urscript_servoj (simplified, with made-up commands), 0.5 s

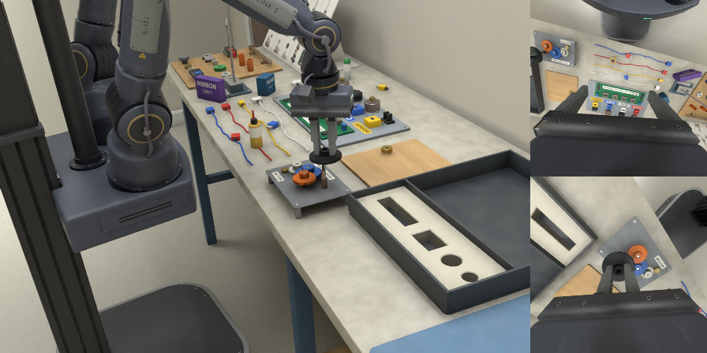R joints 6 10 -20 111 -18 52 -62, 358 -392 117, 1 0 -100, -71 70 0, 19. L joints -47 29 2 70 -14 96 50, 374 -48 347, 0 0 -100, 0 100 0, 110. Torso joints 449. Camera -180 -1271 616, 37 80 -47, 88 -46 -10
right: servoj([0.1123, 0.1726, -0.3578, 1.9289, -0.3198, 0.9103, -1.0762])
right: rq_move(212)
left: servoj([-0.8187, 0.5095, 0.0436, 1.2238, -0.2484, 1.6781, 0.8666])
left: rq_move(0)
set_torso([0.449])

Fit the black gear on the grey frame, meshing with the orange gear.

right: servoj([0.1210, 0.1660, -0.3636, 1.9527, -0.3250, 0.8927, -1.0820])
right: rq_move(254)
